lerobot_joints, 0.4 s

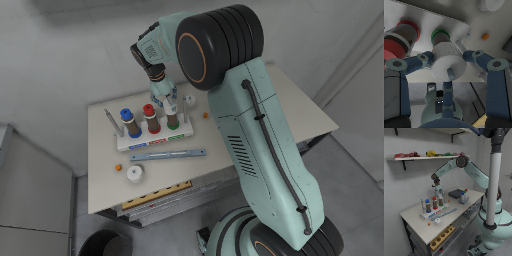R joints -16 37 80 -13 61 131, 555 110 198, -1 -18 -98, -31 -93 18, 56, tips 0 -36 146, 32 18 147, -32 18 147. Torso joints 305. Base. Head -19 55. Camera 38 187 747, 54 -19 -82, -33 -95 0
{"j1.pos": -15.6, "j2.pos": 37.4, "j3.pos": 80.1, "j4.pos": -13.2, "j5.pos": 61.1, "j6.pos": 130.5, "grip.pos": 40, "thumb_x.pos": 0.0, "thumb_y.pos": -35.5, "thumb_z.pos": 146.4, "index_x.pos": 31.9, "index_y.pos": 18.3, "index_z.pos": 146.6, "middle_x.pos": -31.6, "middle_y.pos": 17.8, "middle_z.pos": 146.7, "t1.pos": 305.0, "forward.pos": 0.0, "left.pos": 0.0, "turn_left.pos": 0.0, "pan.pos": -19.1, "tilt.pos": 55.0}

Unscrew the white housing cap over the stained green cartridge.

{"j1.pos": -15.6, "j2.pos": 37.1, "j3.pos": 80.3, "j4.pos": -13.1, "j5.pos": 61.3, "j6.pos": 127.1, "grip.pos": 28, "thumb_x.pos": 0.0, "thumb_y.pos": -18.5, "thumb_z.pos": 140.4, "index_x.pos": 8.9, "index_y.pos": 5.3, "index_z.pos": 137.6, "middle_x.pos": -9.6, "middle_y.pos": 5.8, "middle_z.pos": 137.7, "t1.pos": 305.1, "forward.pos": 0.0, "left.pos": -0.1, "turn_left.pos": 0.0, "pan.pos": -19.1, "tilt.pos": 55.0}
